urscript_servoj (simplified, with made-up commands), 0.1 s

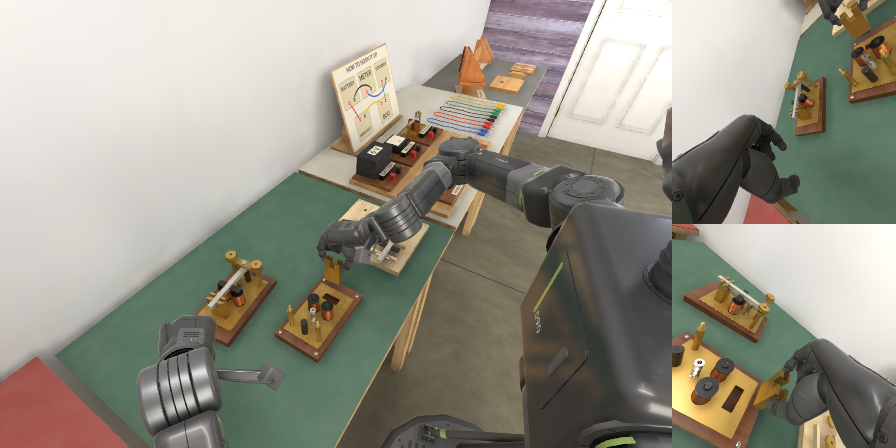R joints 67 52 -76 130 30 -91 85, 446 -197 105, 14 -3 -99, 97 -20 14, 22, tips 15 21 124, 16 70 125, 7 45 63, -10 43 56, -22 42 51. L joints 67 40 -56 96 70 -60 -21, 571 129 162, 33 2 -94, -45 88 -14, 25, tips 15 -19 124, 15 -74 125, 6 -44 75, -10 -40 66, -21 -39 60. Torso joints 318. Base. Camera 268 327 713, 23 -71 -66, -95 -32 0
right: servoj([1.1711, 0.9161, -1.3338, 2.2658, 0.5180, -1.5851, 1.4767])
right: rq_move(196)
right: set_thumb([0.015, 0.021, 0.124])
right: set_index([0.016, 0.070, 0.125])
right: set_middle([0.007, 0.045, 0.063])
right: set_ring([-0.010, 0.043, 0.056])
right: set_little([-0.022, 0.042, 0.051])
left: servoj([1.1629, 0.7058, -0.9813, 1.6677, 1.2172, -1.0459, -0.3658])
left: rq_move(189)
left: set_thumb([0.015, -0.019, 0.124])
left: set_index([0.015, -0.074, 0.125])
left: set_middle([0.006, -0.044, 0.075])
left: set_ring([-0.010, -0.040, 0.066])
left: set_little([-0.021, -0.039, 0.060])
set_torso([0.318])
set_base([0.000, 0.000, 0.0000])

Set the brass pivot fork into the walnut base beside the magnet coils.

right: servoj([1.1687, 0.7850, -1.3608, 2.2542, 0.4796, -1.7012, 1.5504])
right: rq_move(236)
right: set_thumb([0.017, 0.040, 0.120])
right: set_index([0.018, 0.051, 0.120])
right: set_middle([0.007, 0.044, 0.063])
left: servoj([1.1616, 0.7065, -0.9814, 1.6696, 1.2164, -1.0449, -0.3649])
left: set_middle([0.007, -0.043, 0.074])
